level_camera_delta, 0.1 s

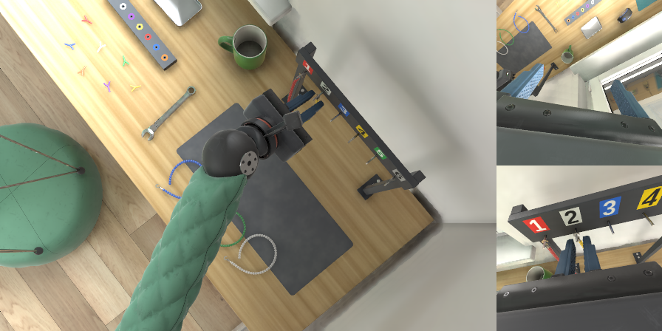R 116 882 212, 68 50 54, 62 0 -78, 14. L -124 610 470, 0 100 0, 11 0 99, 110. Camera 1200, 0 99 11, 100 0 0

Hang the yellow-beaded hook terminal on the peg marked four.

R500500500500500500496 L500500500500500500500
